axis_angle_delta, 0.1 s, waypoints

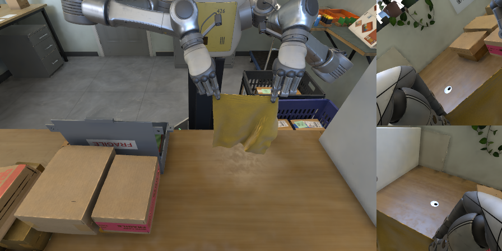R 615 -6 350, -1 39 -92, 100 4 1, 0, tips 18 45 135, 18 57 136, 7 48 68, -11 46 60. L 631 161 353, 13 -4 -99, -97 21 -14, 0, tips 17 -41 136, 19 -56 136, 7 -47 78, -11 -44 69. Base. Camera 1099 -71 682, -72 -3 -69, -3 100 -1

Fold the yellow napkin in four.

right position: 0.1 -0.5 0.0; rotation: 0.41 0.27 -0.87 0.6; thumb: 0.6 4.1 -2.2; index: 0.8 -4.0 -2.4; middle: 0.0 0.0 0.0; ring: 0.0 -0.1 0.1
left position: 0.2 0.6 0.0; rotation: 0.73 0.56 -0.39 0.9; gripper: 0.0; thumb: 0.1 -0.7 -0.3; index: 0.0 0.5 -0.2; middle: 0.0 0.0 0.0; ring: 0.0 0.0 -0.1
base: 0.0 0.0 0.0
